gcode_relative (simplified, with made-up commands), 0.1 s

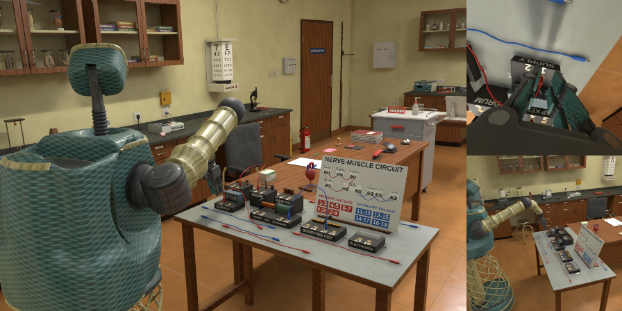R 907 79 116, 25 -8 -96, 31 95 0, 22. Base. Camera -900 -942 817, 87 44 -24, 44 -90 -4

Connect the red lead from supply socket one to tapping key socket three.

G91 G1 X-5.0 Y-0.4 Z14.8 A0.5 B1.6 C3.7 S21.6
